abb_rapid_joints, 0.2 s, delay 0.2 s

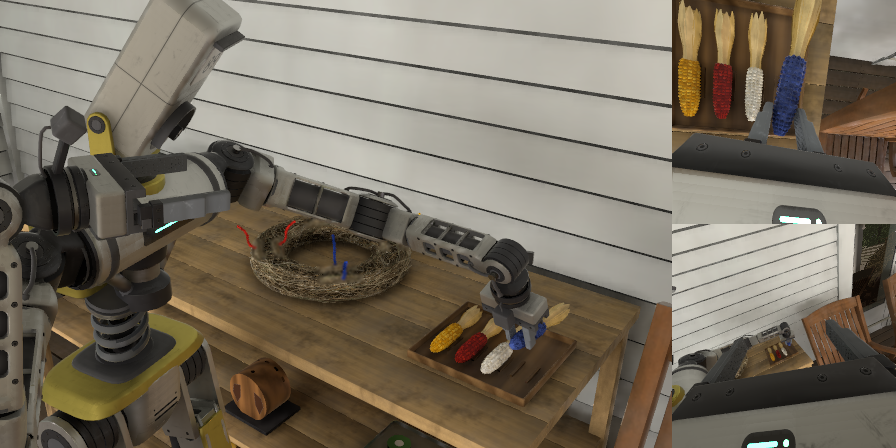R joints 59 44 14 125 -74 83 12, 336 -193 582, 48 87 -7, 87 -48 -4, 110. L joints 60 38 -54 62 -142 93 89, 573 405 107, 11 38 -92, 96 -28 0, 31. Torso joints 472. Base. Camera 824 -755 864, -44 79 -42, 87 48 0
T_ROB_R: MoveAbsJ [58.9,44.4,14.3,124.7,-74.3,82.7,12.5], vmax, fine, tool0;
T_ROB_R: g_MoveTo 110.0;
T_ROB_L: MoveAbsJ [60.1,37.5,-53.9,62.2,-141.6,92.8,89.1], vmax, fine, tool0;
T_ROB_L: g_MoveTo 30.9;
Set_torso [471.9];
Set_base [0.0,0.0,0.0];

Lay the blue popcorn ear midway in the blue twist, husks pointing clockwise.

T_ROB_R: MoveAbsJ [58.9,44.5,14.2,124.8,-74.3,82.7,12.5], vmax, fine, tool0;
T_ROB_L: MoveAbsJ [58.7,47.5,-52.7,77.3,-135.7,91.7,75.1], vmax, fine, tool0;
T_ROB_L: g_MoveTo 19.9;
